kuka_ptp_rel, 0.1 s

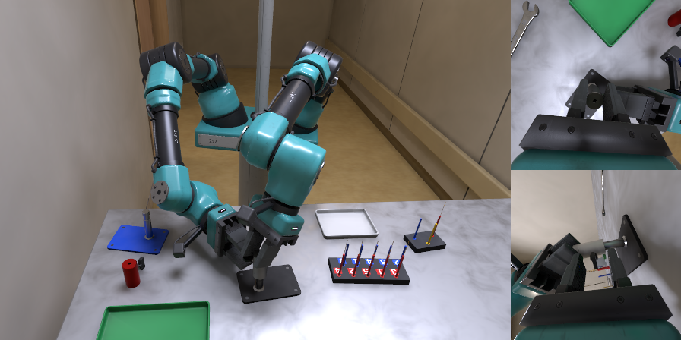R joints -7 68 62 110 37 127, 855 72 65, 67 73 -11, -8 -8 -99, 38. L joints -11 66 41 -6 54 -32, 893 99 103, 33 -31 -89, -68 -74 0, 27. Camera 1372 140 589, -84 -9 -53, -13 99 4

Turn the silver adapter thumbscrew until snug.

R: PTP_REL {A1 -0.08, A2 -0.02, A3 -0.13, A4 -0.45, A5 -0.12, A6 -0.58}
R: GRIP(41.2)
L: GRIP(0.0)
